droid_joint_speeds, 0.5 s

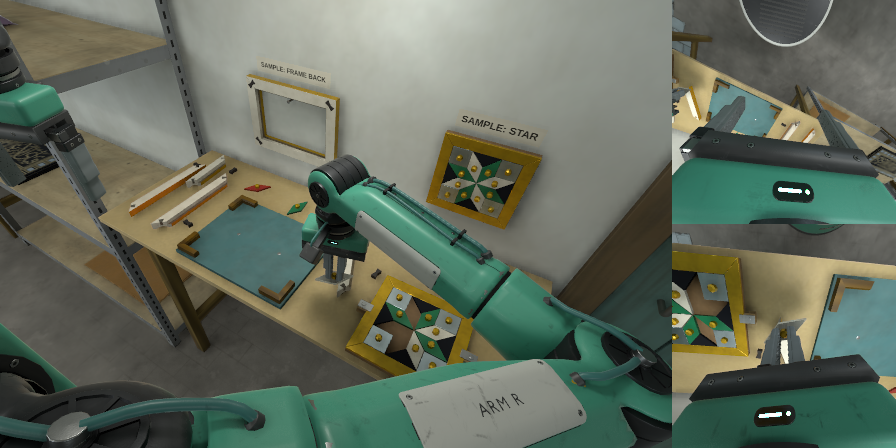R joints 62 62 -67 121 78 -95 59, 482 -304 823, 0 0 -100, 6 100 0, 11. L joints 112 27 -80 126 -63 94 -79, 356 49 1060, 0 0 -100, 0 100 0, 110. Torso joints 537. Camera 83 -368 1325, 72 12 -68, 20 -98 4

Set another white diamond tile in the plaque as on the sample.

[-0.22, 0.58, 0.07, 0.05, 0.08, 0.32, -0.05, 1.00, 0.00, 0.00, 0.00, 0.00, 0.00, 0.00, 0.00, 0.00, 0.000]
